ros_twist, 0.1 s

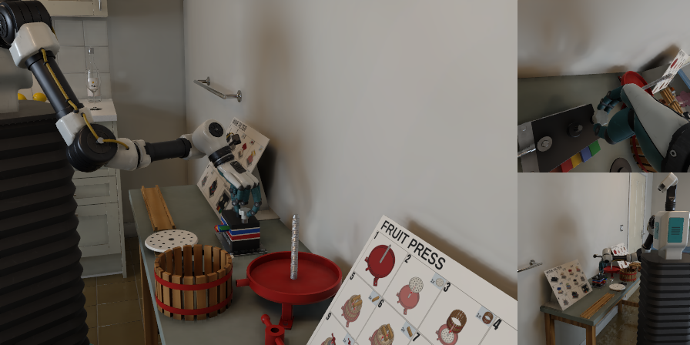R 400 -534 119, 0 1 -100, 19 -98 -1, 26, tips 16 25 124, 25 67 126, 7 67 125, -10 42 56, -22 42 51. Base. Camera -538 -1436 596, 71 65 -27, 68 -74 1

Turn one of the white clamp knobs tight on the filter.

twist: {linear: {x: 0.003, y: 0.000, z: -0.003}, angular: {x: -0.01, y: 0.01, z: -1.92}}
gripper: {position: 0.011}
thumb: {thumb_x: 0.000, thumb_y: 0.000, thumb_z: 0.000}
index: {index_x: 0.000, index_y: 0.000, index_z: 0.000}
middle: {middle_x: 0.000, middle_y: 0.000, middle_z: 0.000}
ring: {ring_x: 0.000, ring_y: 0.000, ring_z: 0.000}
little: {little_x: 0.000, little_y: 0.000, little_z: 0.000}
cmd_vel: {linear: {x: 0.000, y: 0.000}, angular: {z: 0.00}}
